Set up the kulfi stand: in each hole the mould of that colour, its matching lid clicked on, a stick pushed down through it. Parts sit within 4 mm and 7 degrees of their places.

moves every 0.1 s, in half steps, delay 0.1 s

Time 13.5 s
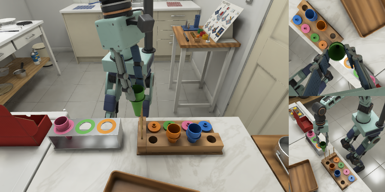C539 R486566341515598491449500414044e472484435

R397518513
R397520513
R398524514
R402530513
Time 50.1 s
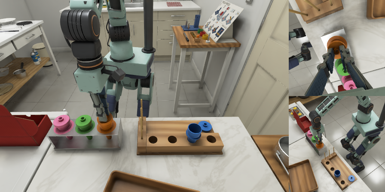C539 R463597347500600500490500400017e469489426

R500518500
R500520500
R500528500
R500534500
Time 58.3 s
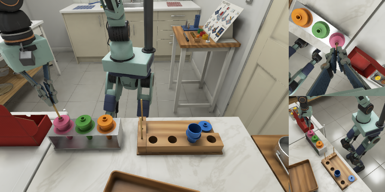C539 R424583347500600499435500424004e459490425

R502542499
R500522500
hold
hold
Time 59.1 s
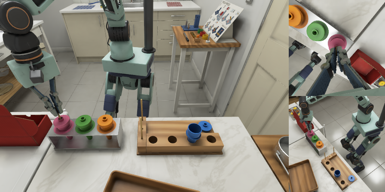C539 R424592347500600500435500424004e460492422

R502522499
hold
hold
R502506499502500499520
R502502499
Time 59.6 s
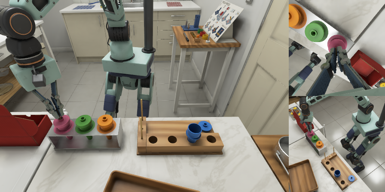C539 R424593347500600500435500424004e459492421

R500498500
R500490500498500501500
R500470500
R504444499
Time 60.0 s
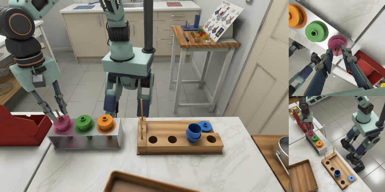C539 R424592347500600500435500424026e460491422

R517420500
R538416497
R571450491
R599490488
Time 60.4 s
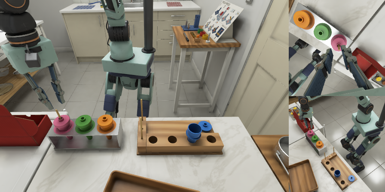C539 R428578346500600499435499424026e461489427

R609512488
R612512489
R612512489
R610514487e539506496
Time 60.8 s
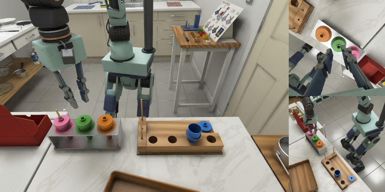C539 R454578344499600500435499424026e470487429

R608514487e541508492
R609514488e538510491
R609516488
R604520489
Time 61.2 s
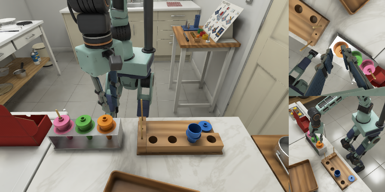C539 R475580342499600500435499424026e477489427

R584522492
R560522493
R530514497
R510506500500500497500
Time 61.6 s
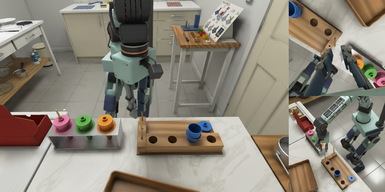C539 R494585340499600500435499424026e484493424

hold
hold
R497522500
R497544500
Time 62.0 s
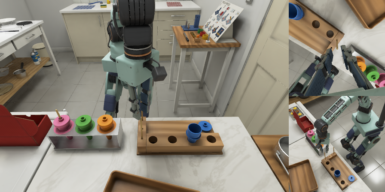C539 R495586340500600500435500424026e484493424

R497552500
R499542498
R498524501
hold
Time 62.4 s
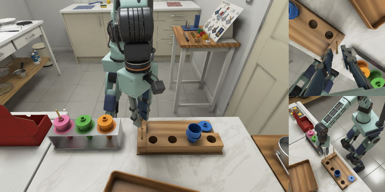C539 R494596340500600500435500424026e484495422

hold
hold
R499500498500500500474
hold
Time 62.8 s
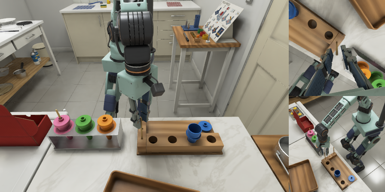C539 R494596340500600500435500424026e484494422

hold
hold
hold
hold
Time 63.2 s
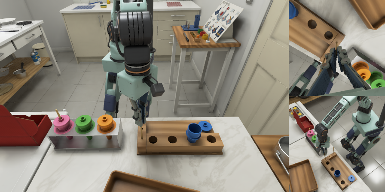C539 R494596340500600500435500424004e484495422

R500496500
R500472500
R500442500
R494416502
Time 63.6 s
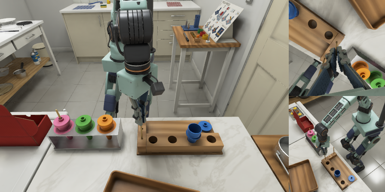C539 R494592340500600500435500424004e483493423

R482404503
R458404507e485482524
R436418511
R418438514
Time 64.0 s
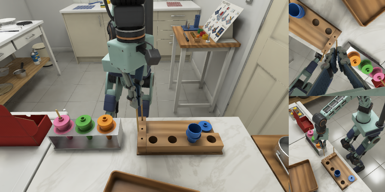C539 R489574340500600500435500424004e481490427

R404456515
R396470515
R395480517
R393486518
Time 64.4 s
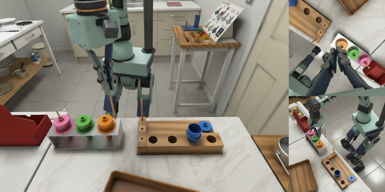C539 R467562344501600500435500424004e471486432

R398492517
R414500512
R439506509
R468508504500500503500
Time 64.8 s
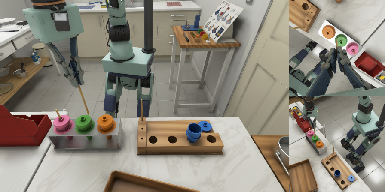C539 R448561347501600500435501424004e467485433

hold
hold
hold
R499510498
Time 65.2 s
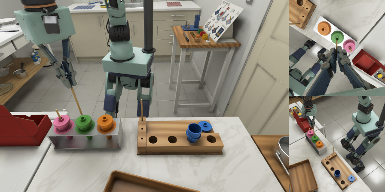C539 R444562347500600500435500424004e466485433

R498522497
R498528497
R500528500
R500536500
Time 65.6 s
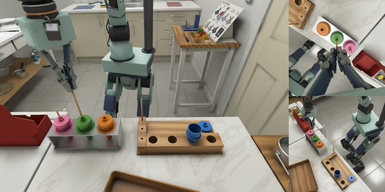C539 R443566347500600500435500424004e466486432

R500548500
R500564500
R502574499
R502574499e509512478
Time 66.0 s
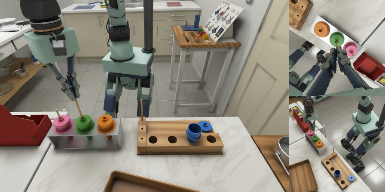C539 R443575347500600500435500424004e466486430

R502566499
R500542500
hold
hold
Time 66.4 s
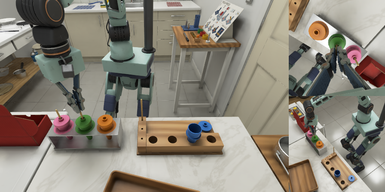C539 R443587347500600500435500424004e467488427

hold
R502520499
R502534499
R502538499
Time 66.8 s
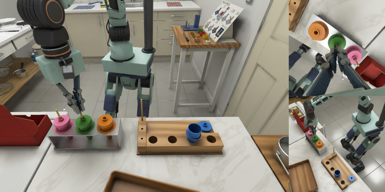C539 R443590347500600500435500424004e467489426

R502530499
R502520499
hold
hold
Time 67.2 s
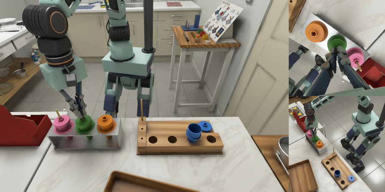C539 R443593347500600499435499424004e467489425

R502506499502500499520
R502502499
R500500500
R498492501
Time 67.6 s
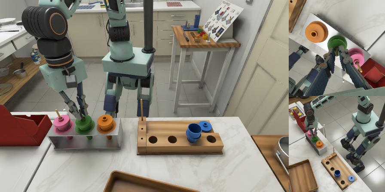C539 R444594347500600500435500424019e467490425

R500472500
R503448500
R514424505
R529416508
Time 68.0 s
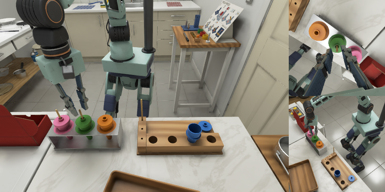C539 R444585347500600500435500424026e466488427

R558450517
R586488525
R597510529
R600516530
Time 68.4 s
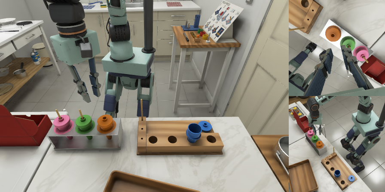C539 R458577351500600500435500424026e469484435

R600518530
R599518528
R597518529
R593522527
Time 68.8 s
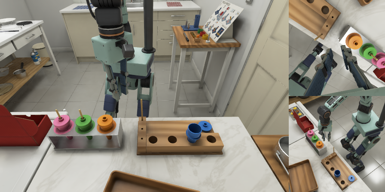C539 R480580358499600500435500424026e474482441

R574524522e523500508
R552526516
R526514508
R507504502
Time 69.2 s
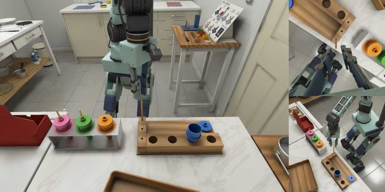C539 R495585362499600500435500424026e479482442

hold
hold
R499524498
R498546497
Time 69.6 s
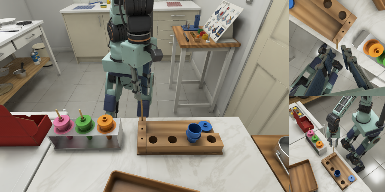C539 R495587362500600500435500424026e479482442

R498550497
R499540498
R501524502
hold
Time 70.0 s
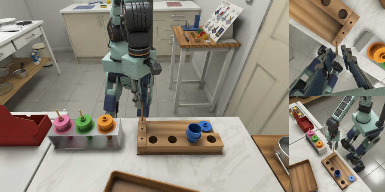C539 R494596362500600501435500424026e480484439

hold
hold
R499500498500500500474
hold
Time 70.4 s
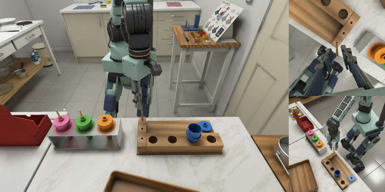C539 R495596362500600500435500424024e480484438

hold
hold
hold
hold
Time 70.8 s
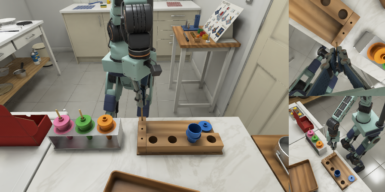C539 R494596362500600500435500424004e480484438

R500496500
R500474500
R498448501
R497424500
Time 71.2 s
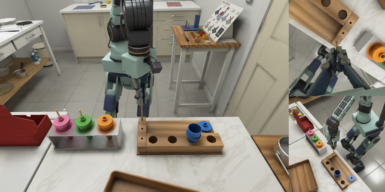C539 R494590362500600500435500424004e479483441

R490412497500500500500
R470414487
R449428476
R428448464
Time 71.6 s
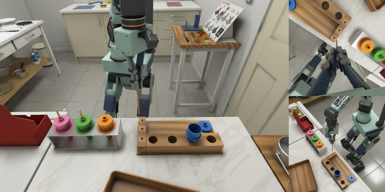C539 R488572359500600500435500424004e475481444

R417462460
R413470458
R417472460
R430476467
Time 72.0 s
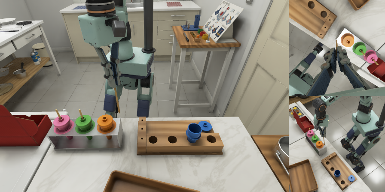C539 R470564350501600500435501424004e472483437

R449480476
R475490486
hold
hold
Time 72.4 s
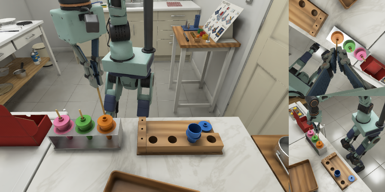C539 R463562346500600500435500424004e471485434

hold
R497512500e509502498
R494524499
R497528500
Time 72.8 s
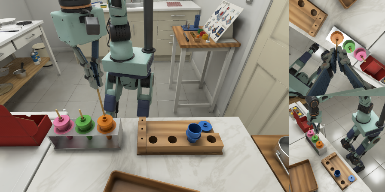C539 R463564346500600500435500424004e472485434

R497528500
R500536500
R500548500
R500562500
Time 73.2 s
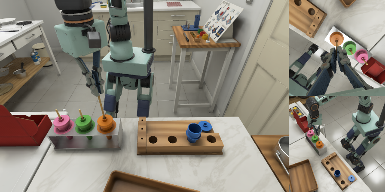C539 R463572346500600500435500424004e472485433

R500574497
R502574499
R502566499
R500540500
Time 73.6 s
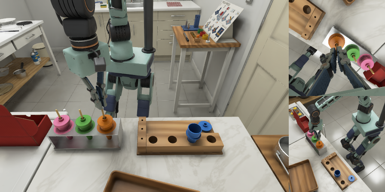C539 R463586346500600500435500424004e472487429

hold
R500506500
hold
R500506500
R500518500
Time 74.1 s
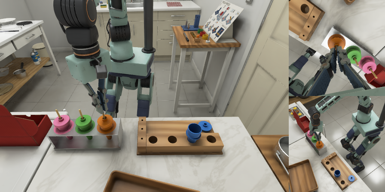C539 R463588346500600500435500424004e473488429

R502532499
R502536499
R500532500
R500520500
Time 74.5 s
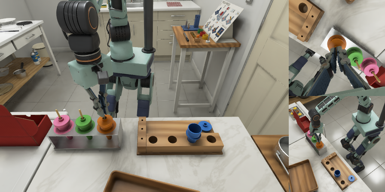C539 R463593346500600500435500424004e473489427

hold
hold
R500506500500500500524
R500502500
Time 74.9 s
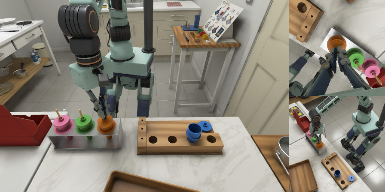C539 R463593346500600500435500424004e473489427

R500498500
R500490500
R500470500
R497444500
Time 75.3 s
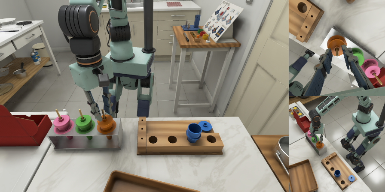C539 R463592346500600500435500424030e472488428

R493418498
R484404495
R462408486
R440422480
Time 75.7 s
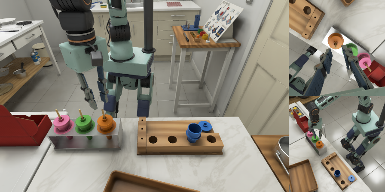C539 R460574345500600499435500424030e470486431

R435450477
R446472478
R470488487
R490498497
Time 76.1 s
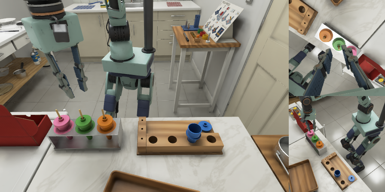C539 R448564341500600500435500424030e466488427

hold
hold
hold
hold
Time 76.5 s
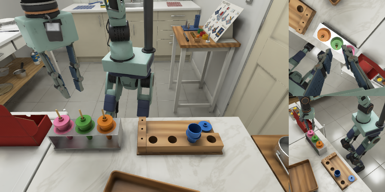C539 R447564341500600500435500424030e466488427

hold
hold
hold
hold
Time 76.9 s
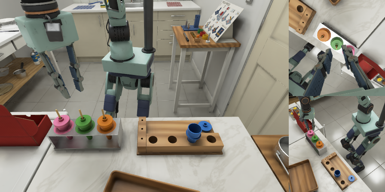C539 R447564341500600500435500424030e466488427

hold
hold
hold
hold
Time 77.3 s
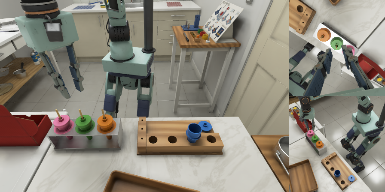C539 R447564341500600500435500424030e466488427

done
